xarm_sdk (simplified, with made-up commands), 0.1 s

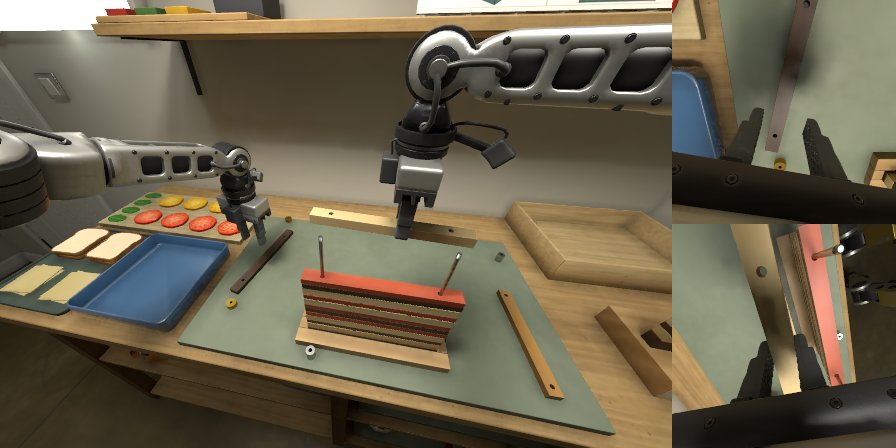R 409 -106 281, 0 0 -100, -97 24 0, 23. L 565 214 120, 0 0 -100, -40 -92 0, 43. Base. Head 0 38. Camera 127 0 502, 79 0 -61, 0 -100 0
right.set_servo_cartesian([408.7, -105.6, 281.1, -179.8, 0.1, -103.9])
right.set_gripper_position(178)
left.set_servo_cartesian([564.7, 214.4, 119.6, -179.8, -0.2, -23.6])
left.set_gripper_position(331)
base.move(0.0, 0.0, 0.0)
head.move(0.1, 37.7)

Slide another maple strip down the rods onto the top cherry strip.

right.set_servo_cartesian([380.3, -96.2, 319.5, -180.2, 0.0, -103.1])
right.set_gripper_position(0)
left.set_servo_cartesian([564.5, 214.3, 119.7, -179.8, -0.2, -23.7])
